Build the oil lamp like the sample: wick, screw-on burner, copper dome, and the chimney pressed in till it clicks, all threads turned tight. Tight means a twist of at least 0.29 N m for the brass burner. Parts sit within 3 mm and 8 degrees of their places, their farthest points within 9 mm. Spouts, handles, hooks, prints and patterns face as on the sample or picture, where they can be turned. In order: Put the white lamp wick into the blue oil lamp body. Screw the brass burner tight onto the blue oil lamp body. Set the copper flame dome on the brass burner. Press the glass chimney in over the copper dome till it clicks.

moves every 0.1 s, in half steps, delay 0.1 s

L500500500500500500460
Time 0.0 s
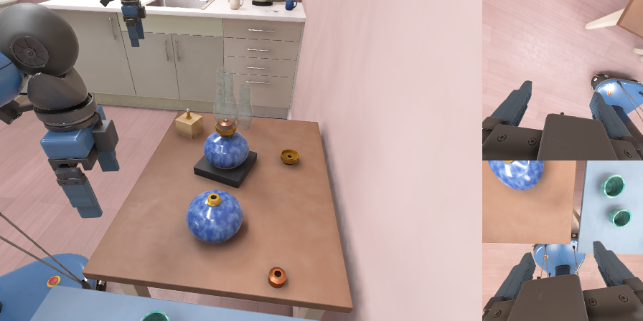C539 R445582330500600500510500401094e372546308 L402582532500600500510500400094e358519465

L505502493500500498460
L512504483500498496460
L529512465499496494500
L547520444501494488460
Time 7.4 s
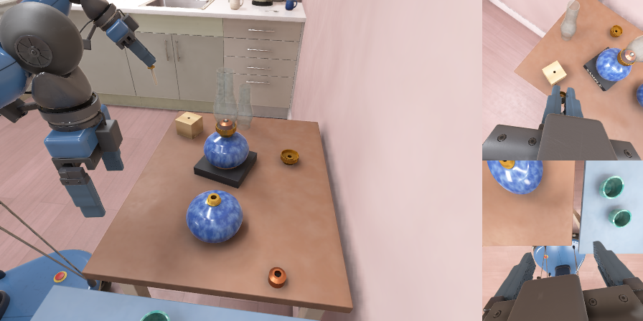C539 R448582331500600500506500400094e374546312 L441570446556581519532500405010e340557413

B527539468
B530543464
B533547462
B535550459
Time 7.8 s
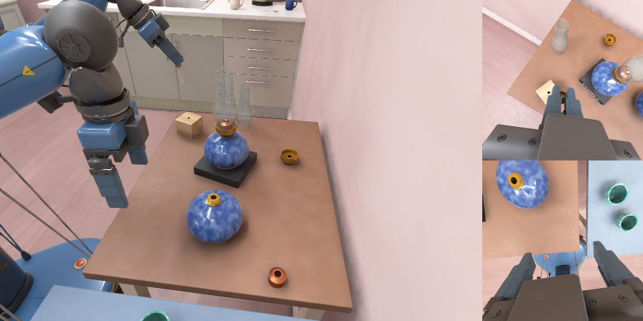C539 R456582335500600500496500400094e381546323 L461571451557581513523500403010e357557427

B536551458
B537552457
B537552457
B536551457
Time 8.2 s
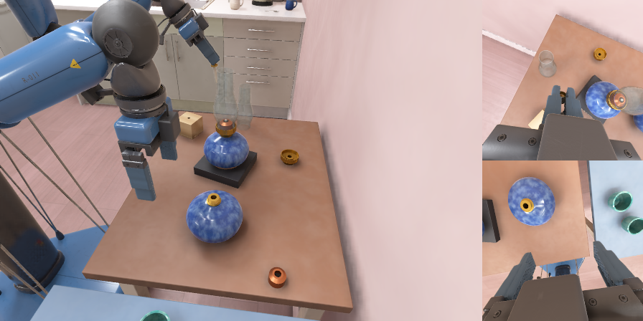C539 R468582340500600500484500401094e392546337 L488571454558581506510500401010e381557444

B535549458
B533547460
B530544464
B528541467
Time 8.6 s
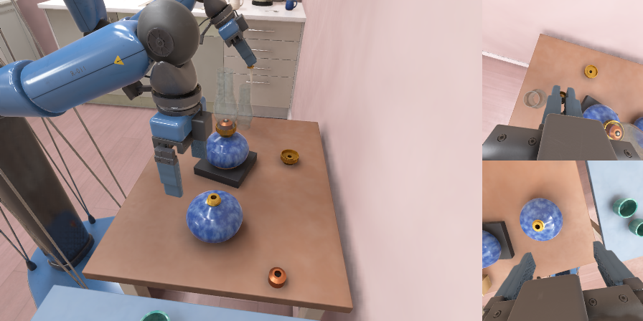C539 R480582341500600500471500404094e404546349 L514571452558581498497500400010e407557456

B525536471
B521531475
B516525479
B512518484
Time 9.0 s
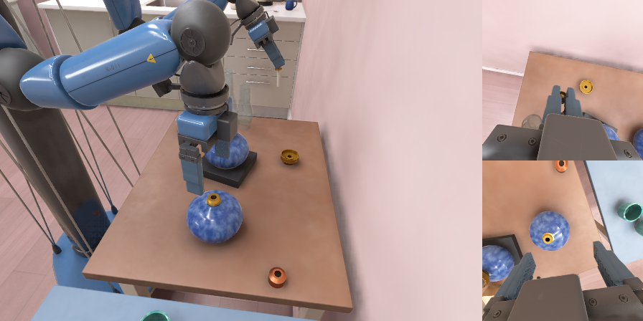C539 R489582342500600500462500407094e414546357 L534571450558581493488500401010e427557463

B508512490
hold
hold
hold
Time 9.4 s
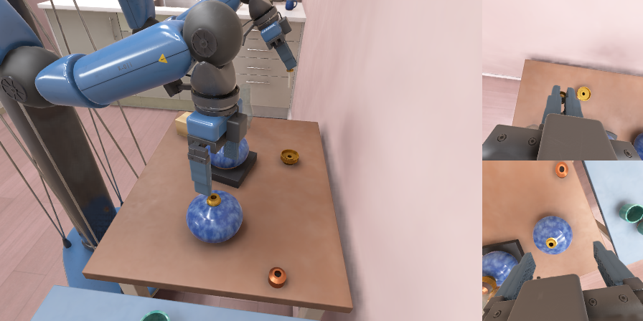C539 R492582342500600500459500409094e417546359 L540571448558581491485500401010e434557465

hold
hold
hold
hold
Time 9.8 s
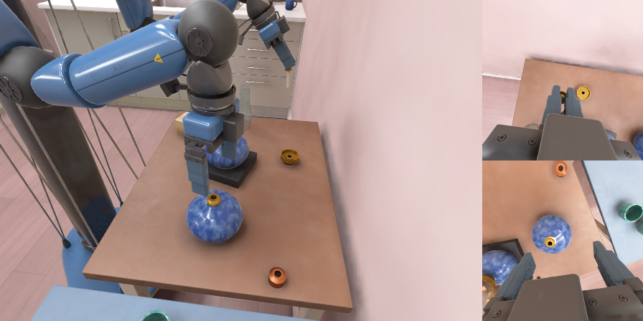C539 R491582342500600500459500409094e417546359 L539570447558581491485500401010e434557465

R500508500e500508500 L500508500e500508500
R498522500e500524500 L498522500e500524500
R498536500e500538500 L498536500e500538500
R500540500e500542500 L500540500e500542500
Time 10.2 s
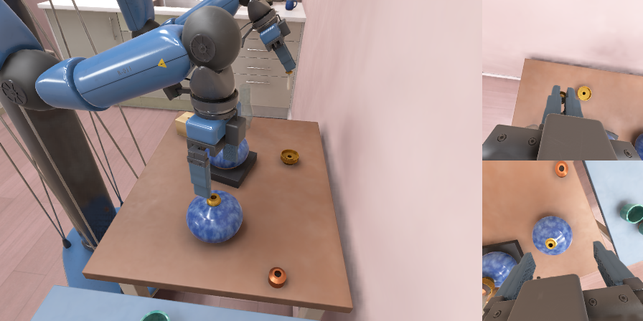C539 R492585342500600500459500409094e417548359 L539573448558581491485500401010e434559465

R500536500e500540500 L500536500e502540500
R500524500e500528500 L500524500e502528500
hold
hold
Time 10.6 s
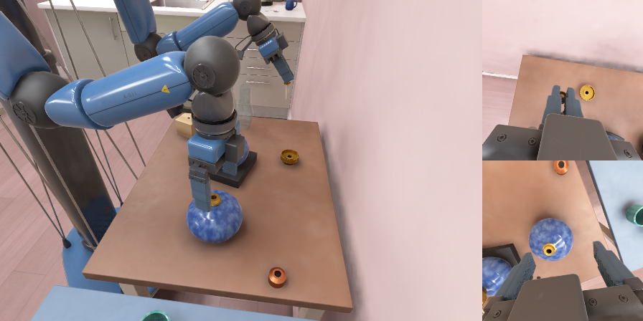C539 R492592342500600500459500409094e417557359 L539581448558581491485500401010e434568465

hold
hold
hold
R507502489500502498500 L497494490500502502500
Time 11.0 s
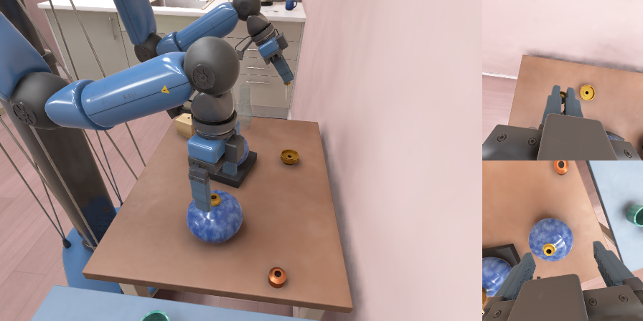C539 R492592342500600500459500409094e417557359 L539581448558581491485500401010e434568465

R512502477498504496500 L490484477500506502500
R522502458497506494500 L480470456502512504500
R533502441497508492500 L470456436503516506500
R541502424495512490500 L464448417501518508500
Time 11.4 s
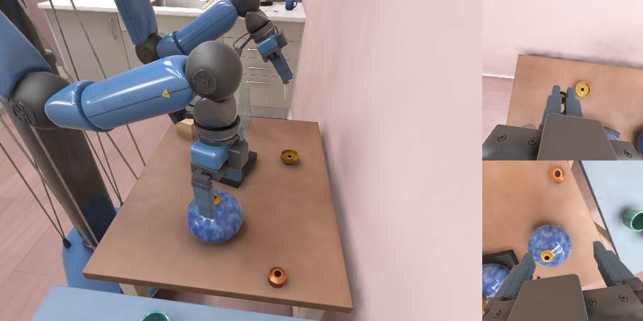C539 R495593337502600499457500410094e419556357 L537578442556582489480500402010e435567464

R546506413493514489500 L461448403501520508500
R548506411493514487500 L458456395503518508500
R546504413491514487500 L456464394503516506500
R541502424491512489500 L452476392501516506500
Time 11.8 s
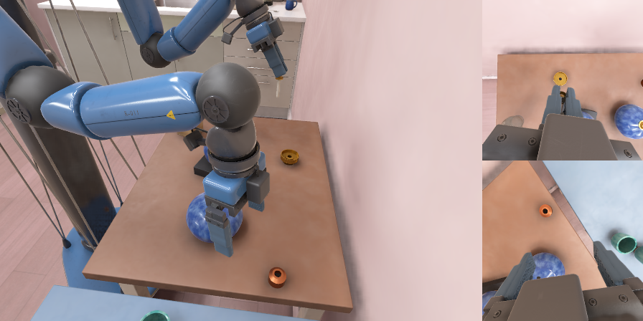C539 R504594319510599494448500415094e425550350 L528567422549585483467500406010e441565457

R532500437493510491500 L450488390501514506500
R522500456495508492500 L450502390500512504500
R514500475 L448514392500512502500
R505500489 L446528396500512502500
